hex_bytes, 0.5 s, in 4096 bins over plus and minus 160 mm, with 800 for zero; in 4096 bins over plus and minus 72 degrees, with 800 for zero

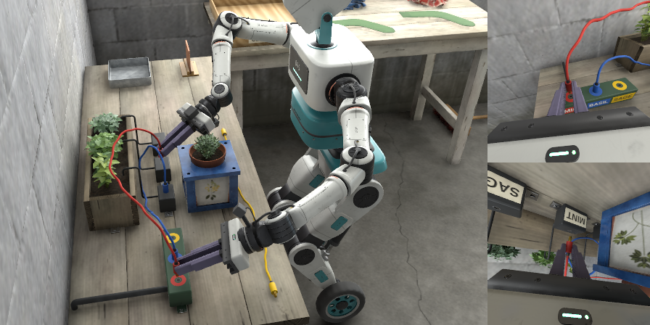R -244 983 1416, -69 42 -58, 64 0 -77, 15. L -144 984 929, -90 42 -7, -8 0 100, 15. Base. Camera 1084, 0 59 81, 100 -1 0

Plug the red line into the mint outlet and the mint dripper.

8C47CF8568017F27FCFF873B806843803835808FF7800800800
